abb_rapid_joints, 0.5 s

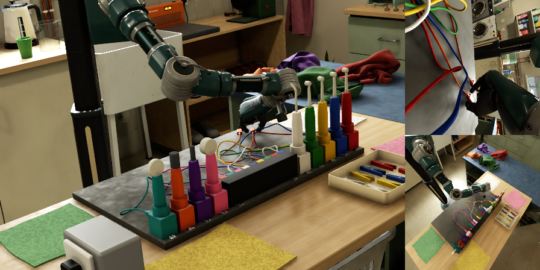R joints 34 46 -42 72 98 -107 -165, 429 -233 32, 7 55 -83, -99 17 3, 10, tips 14 29 124, 15 65 125, 7 43 74, -10 40 66, -22 39 60. Torso joints 783. Base. Camera 156 -2103 710, 6 94 -34, 99 -9 -8
MoveAbsJ [33.9,45.5,-42.2,72.1,97.9,-106.6,-165.0], vmax, fine, tool0;
g_MoveTo 9.9;
Set_thumb [13.9,29.3,124.2];
Set_index [15.4,65.0,125.1];
Set_middle [6.6,43.3,73.8];
Set_ring [-9.9,39.8,66.1];
Set_little [-21.6,39.2,59.7];
Set_torso [782.8];
Set_base [0.0,0.0,0.0];

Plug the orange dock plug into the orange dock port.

MoveAbsJ [34.1,45.3,-42.3,72.0,97.9,-106.8,-164.9], vmax, fine, tool0;
g_MoveTo 0.6;
Set_thumb [14.6,36.3,124.4];
Set_index [15.5,57.7,125.2];
Set_middle [6.5,42.7,73.3];
Set_ring [-10.0,39.7,66.0];
Set_little [-21.7,39.3,59.1];
Set_base [0.0,-0.1,0.0];
